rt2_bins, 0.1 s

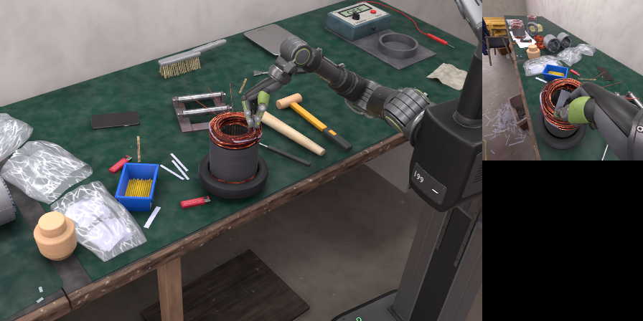R 366 -392 986, 21 51 -84, 74 -64 -20, 0, tips 22 46 112, 25 61 112, 5 50 110, -12 46 64, -26 44 58. Camera 1015 686 1877, -38 -68 -63, -88 47 3

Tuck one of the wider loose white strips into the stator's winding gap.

0 128 128 128 128 128 128 255 126 119 131 129 133 130 129 132 129 128 128 128 128 128 128
